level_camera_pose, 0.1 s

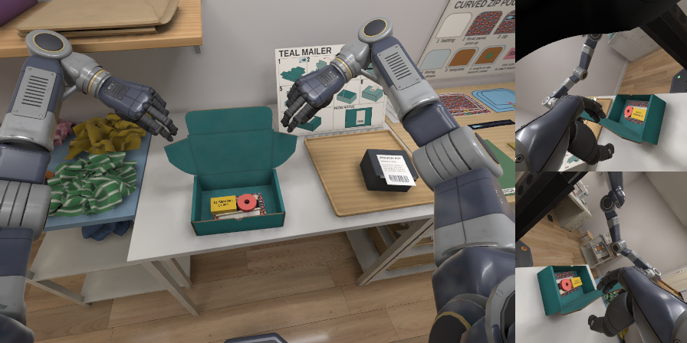R 96 358 472, -43 90 5, -68 -28 -68, 48, tips 15 15 124, 24 78 125, 6 78 125, -10 40 66, -21 39 60. L -224 356 432, 41 90 16, -82 29 49, 48, tips 15 -15 125, 24 -78 126, 7 -78 125, -10 -41 66, -21 -39 59. Base. Head -7 49. Camera 1411, 0 75 66, 100 0 0
R524589368457590505432472432048t500500500i500500500m500500500r500500500l500500500 L444589358541590516418529549048t500500500i500500500m500500500r500500500l500500500 B500500500 E500500

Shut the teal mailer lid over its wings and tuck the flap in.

R523591368457590506432472433048t500499500m500501500 L445590358541590516418529549048m500501500 E501500
